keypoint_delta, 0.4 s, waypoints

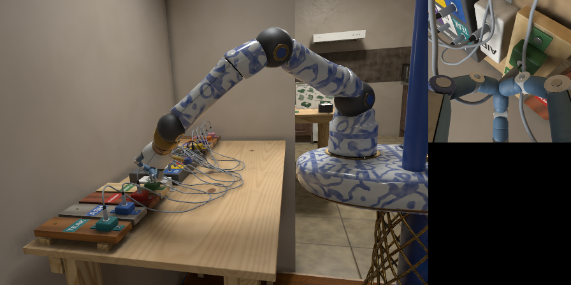R -226 297 924, -42 65 63, -55 36 -75, 2, tips 0 -9 133, 7 4 130, -8 6 133. Base. Camera 395, -1 23 97, 100 6 0

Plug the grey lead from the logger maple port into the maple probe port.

R501509498499502496504499503t500513491i489493491m516489485 B500500500
